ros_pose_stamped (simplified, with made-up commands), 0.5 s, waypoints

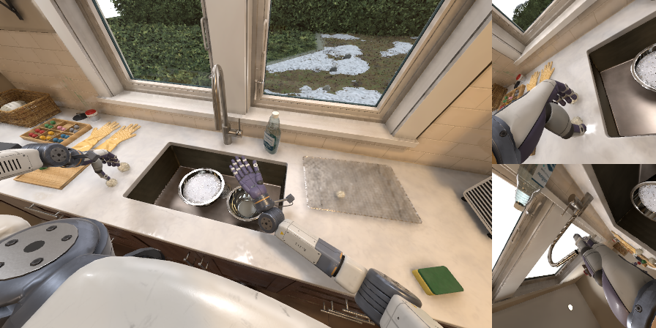R 499 169 1128, 30 36 88, 56 68 -47, 29, tips 56 104 74, 27 143 97, 4 153 102, -18 144 98, -40 121 88. L 317 712 1023, 0 0 -100, -91 -42 0, 56, tips 15 -11 125, 21 -82 126, 4 -82 126, -13 -83 122, -27 -85 109. Base. Head 22 48. Camera 123 30 1548, 62 25 -74, 38 -93 0
right_pose: {position: {x: 0.4994, y: 0.1688, z: 1.1280}, orientation: {x: -0.228, y: 0.083, z: -0.326, w: 0.914}}
right_gripper: {position: 0.0292}
right_thumb: {thumb_x: 0.0557, thumb_y: 0.1040, thumb_z: 0.0743}
right_index: {index_x: 0.0267, index_y: 0.1432, index_z: 0.0967}
right_middle: {middle_x: 0.0041, middle_y: 0.1531, middle_z: 0.1021}
right_ring: {ring_x: -0.0179, ring_y: 0.1445, ring_z: 0.0977}
right_little: {little_x: -0.0396, little_y: 0.1207, little_z: 0.0881}
left_pose: {position: {x: 0.3169, y: 0.7121, z: 1.0228}, orientation: {x: -0.843, y: 0.538, z: -0.002, w: 0.000}}
left_gripper: {position: 0.0565}
left_thumb: {thumb_x: 0.0146, thumb_y: -0.0110, thumb_z: 0.1249}
left_index: {index_x: 0.0213, index_y: -0.0825, index_z: 0.1258}
left_middle: {middle_x: 0.0042, middle_y: -0.0824, middle_z: 0.1256}
left_ring: {ring_x: -0.0126, ring_y: -0.0829, ring_z: 0.1217}
left_little: {little_x: -0.0275, little_y: -0.0851, little_z: 0.1093}
base: {forward: 0.0000, left: 0.0000, turn_left: 0.000}
head: {pan: 0.385, tilt: 0.839}

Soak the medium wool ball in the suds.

right_gripper: {position: 0.0296}
right_thumb: {thumb_x: 0.0556, thumb_y: 0.1042, thumb_z: 0.0745}
right_index: {index_x: 0.0266, index_y: 0.1433, index_z: 0.0966}
right_middle: {middle_x: 0.0039, middle_y: 0.1536, middle_z: 0.1017}
right_ring: {ring_x: -0.0175, ring_y: 0.1448, ring_z: 0.0976}
right_little: {little_x: -0.0402, little_y: 0.1230, little_z: 0.0848}
left_pose: {position: {x: 0.3005, y: 0.7655, z: 1.0094}, orientation: {x: -0.874, y: 0.485, z: 0.000, w: 0.003}}
left_gripper: {position: 0.0566}
left_thumb: {thumb_x: 0.0147, thumb_y: -0.0109, thumb_z: 0.1249}
left_index: {index_x: 0.0213, index_y: -0.0826, index_z: 0.1258}
left_middle: {middle_x: 0.0042, middle_y: -0.0825, middle_z: 0.1256}
left_ring: {ring_x: -0.0125, ring_y: -0.0829, ring_z: 0.1217}
left_little: {little_x: -0.0274, little_y: -0.0851, little_z: 0.1093}
base: {forward: 0.0000, left: 0.0002, turn_left: 0.000}
